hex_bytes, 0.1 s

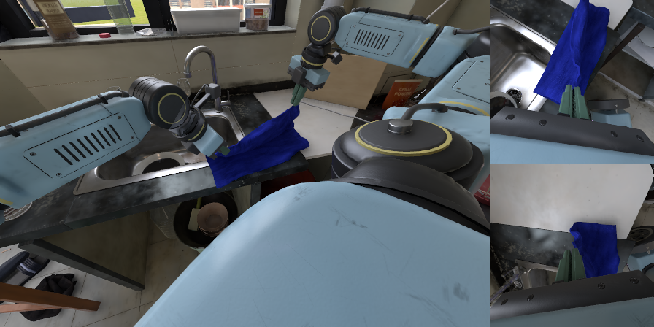R 170 265 557, -12 98 18, 55 21 -80, 3. L -58 300 346, 38 83 42, 63 10 -77, 3. Camera 1106, 0 71 70, 100 0 0

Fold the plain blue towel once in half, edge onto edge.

81B8437568228027E5FA58867D872B8757CC805FCB
